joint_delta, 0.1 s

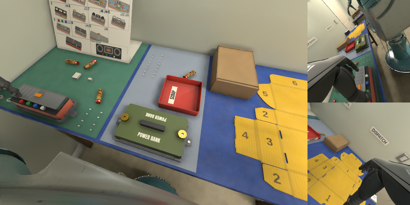R joints -2 73 76 127 95 -115 22, 315 -453 267, -1 0 -100, 100 0 -1, 96, tips 15 -12 123, 21 106 124, 4 106 125. L joints 102 125 -80 112 129 -89 -73, 244 493 139, -1 0 -100, -46 89 1, 47, tips 15 -5 123, 15 -89 124, 6 -43 74. Torso joints 209. Base. Head 18 57. Camera 178 22 427, 52 17 -84, 31 -95 0

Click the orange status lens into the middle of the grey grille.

R500501499500500501500500 L502570500538496535541499t501500500i500500500m500500500 B500500500
